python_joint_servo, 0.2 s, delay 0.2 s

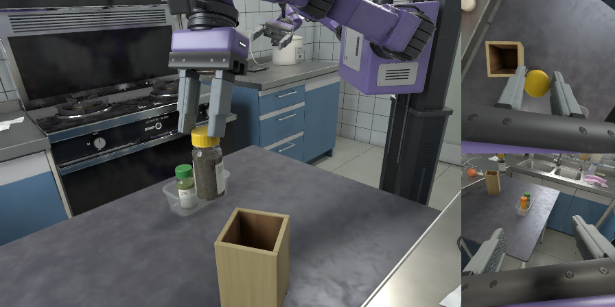R joints 139 66 54 143 56 12 29, 410 -21 1069, 45 85 -27, 88 -37 31, 94. L joints 115 15 -78 51 -145 84 -23, 519 706 1010, 15 32 -94, 91 -42 0, 38. Torso joints 657. Camera 439 1091 1138, 10 -91 -40, -99 -8 -7
right.servo_j([2.418, 1.148, 0.937, 2.504, 0.979, 0.211, 0.513])
right.gripper.move(0.094)
left.servo_j([2.005, 0.268, -1.364, 0.889, -2.523, 1.468, -0.406])
left.gripper.move(0.038)
torso.move(0.657)

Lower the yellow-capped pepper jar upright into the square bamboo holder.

right.servo_j([2.423, 1.149, 0.932, 2.504, 0.985, 0.209, 0.509])
left.servo_j([1.987, 0.356, -1.479, 0.909, -2.470, 1.495, -0.401])
left.gripper.move(0.028)
